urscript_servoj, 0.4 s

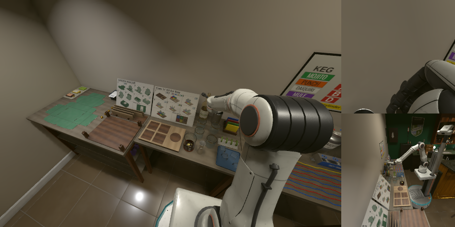R joints -6 18 111 -101 42 121, 748 -51 245, 41 -10 -91, 60 -72 35, 10, tips 21 50 177, 34 78 179, 9 84 178, -14 57 94, -30 56 85. Torso joints 566. Base. Camera 22 176 817, 70 17 -69, 24 -97 0
servoj([-0.1126, 0.3155, 1.9413, -1.7658, 0.7256, 2.1159])
rq_move(236)
set_thumb([0.021, 0.050, 0.177])
set_index([0.034, 0.078, 0.179])
set_middle([0.009, 0.084, 0.178])
set_ring([-0.014, 0.057, 0.094])
set_little([-0.030, 0.056, 0.085])
set_torso([0.566])
set_base([0.000, 0.000, 0.0000])

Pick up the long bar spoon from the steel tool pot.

rq_move(255)
set_thumb([0.022, 0.058, 0.177])
set_index([0.034, 0.076, 0.178])
set_middle([0.009, 0.077, 0.178])
set_base([0.000, 0.000, 0.0002])
